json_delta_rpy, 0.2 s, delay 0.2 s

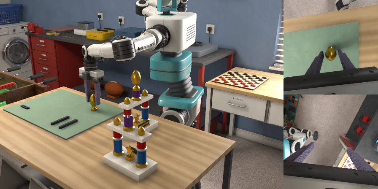R 138 -507 1093, 0 0 -100, 0 -100 0, 128. L 312 404 919, 0 0 -100, -96 27 0, 55. Base. Camera -508 1646 1506, 38 -85 -35, -92 -40 -1

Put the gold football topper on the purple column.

{"left": {"grip": 0.23}}
